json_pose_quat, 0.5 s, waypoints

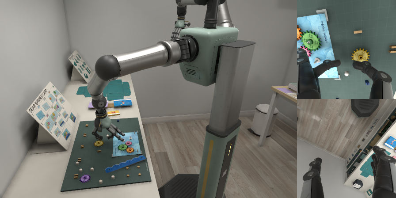R 557 -403 487, 0 0 -100, 0 100 0, 126, tips 0 -75 145, 23 74 147, 0 74 147, -23 74 147. L 330 505 46, -4 -4 -100, 71 70 -6, 27, tips 0 23 129, 23 -100 131, 0 -21 131, -23 -101 131. Base. Camera -521 987 744, 65 -63 -42, -69 -72 1
{"right": {"position": [0.557, -0.403, 0.487], "rotation": [0.001, 0.000, -1.000, 0.000], "gripper": 0.126, "thumb": [0.000, -0.075, 0.145], "index": [0.023, 0.074, 0.147], "middle": [0.000, 0.074, 0.147], "ring": [-0.023, 0.074, 0.147]}, "left": {"position": [0.330, 0.505, 0.046], "rotation": [0.011, -0.384, -0.923, 0.028], "gripper": 0.027, "thumb": [0.000, 0.023, 0.129], "index": [0.023, -0.100, 0.131], "middle": [0.000, -0.021, 0.131], "ring": [-0.023, -0.101, 0.131]}, "base": [0.000, 0.000, 0.000]}

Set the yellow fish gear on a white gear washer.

{"right": {"position": [0.557, -0.404, 0.487], "rotation": [0.001, 0.000, -1.000, -0.001]}, "left": {"position": [0.358, 0.534, 0.035], "rotation": [0.011, -0.380, -0.924, 0.024], "thumb": [0.000, 0.024, 0.129], "index": [0.023, -0.103, 0.129], "ring": [-0.023, -0.103, 0.129]}}
